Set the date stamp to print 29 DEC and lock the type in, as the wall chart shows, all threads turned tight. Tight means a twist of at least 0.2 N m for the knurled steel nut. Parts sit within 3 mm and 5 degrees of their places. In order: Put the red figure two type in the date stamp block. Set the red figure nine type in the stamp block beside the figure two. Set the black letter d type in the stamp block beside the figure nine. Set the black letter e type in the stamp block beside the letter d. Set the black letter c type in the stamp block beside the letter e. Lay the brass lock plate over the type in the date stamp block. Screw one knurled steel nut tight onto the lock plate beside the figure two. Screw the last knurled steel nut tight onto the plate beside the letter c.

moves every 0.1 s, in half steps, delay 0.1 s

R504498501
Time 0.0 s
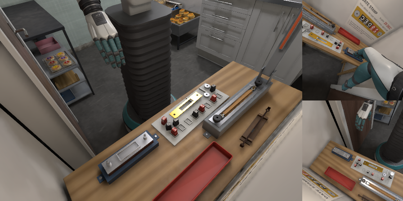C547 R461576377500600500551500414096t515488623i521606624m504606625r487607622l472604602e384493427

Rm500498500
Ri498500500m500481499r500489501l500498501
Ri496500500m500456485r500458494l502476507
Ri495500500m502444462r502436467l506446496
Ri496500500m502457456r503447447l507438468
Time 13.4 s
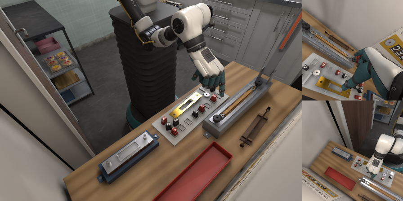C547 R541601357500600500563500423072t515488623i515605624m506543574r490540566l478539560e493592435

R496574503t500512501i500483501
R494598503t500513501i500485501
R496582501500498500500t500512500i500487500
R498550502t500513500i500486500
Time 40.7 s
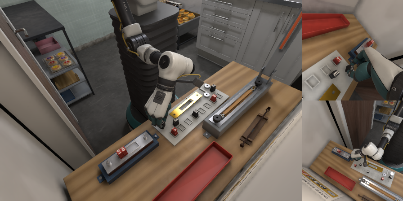C547 R499628339500600500447500415004t515531624i516557625m507544572r490540563l479539557e476597430

R482408487495478497500m500500497r500500497l500500498
R457434468491454495500
R434466451485430494500m500500497r500501497l500501498
R423488443481416495500
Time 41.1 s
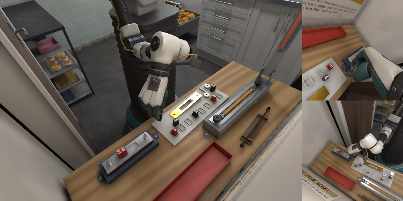C547 R496610335502600497462498408004t515531624i516557625m507544568r490540559l479539554e471595425

R423494443479414495500m500500497l500501498
R429496444477416497500m500500497r499501498
R434496449475420498500
R441496454478430499500
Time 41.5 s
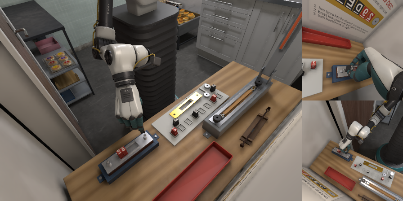C547 R480610322509599487519485403004t515531624i516557625m507544564r490541557l479540552e436592420

R446496460480442499500m500501499r500502499l500501499
R463496471486462498500
R482496487492482499500
hold
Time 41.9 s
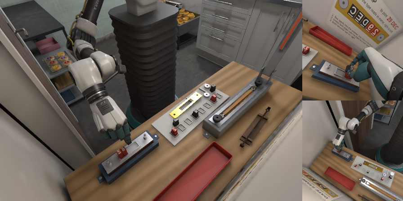C547 R470609314516596479556474421005t515531624i516557625m507545563r490543556l478541551e418580416

hold
R501508504500508498500
R501522504499514496500
R501532504499512496500
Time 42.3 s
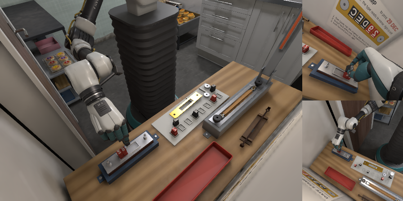C547 R470610313517596478556472422005t515531624i516557625m507545563r490543556l478541551e418580416

R498532502
R498528500
R498522500
R498512502
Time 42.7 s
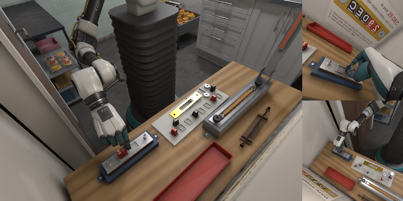C547 R470617313517596477552472419005t515531624i516557625m507545563r490543556l478541551e420583418

R498506502
R497500505
R499498504503500504500
R502498502514500510500
